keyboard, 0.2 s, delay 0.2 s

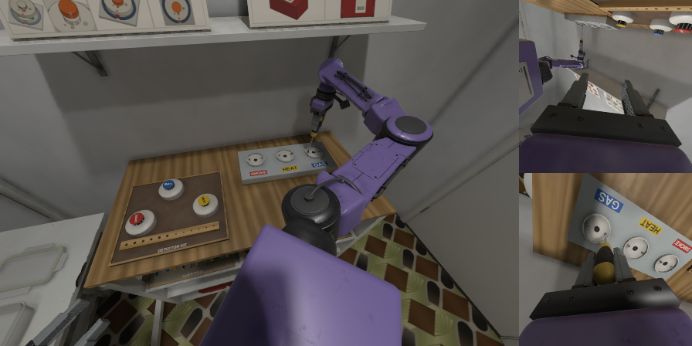R 247 433 649, 0 100 0, -67 0 -74, 30. L -344 453 10, 46 6 89, -89 1 46, 60. Base. Head -62 49. Camera 646, 0 76 66, 100 0 0

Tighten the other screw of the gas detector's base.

R> w1 q23 x10
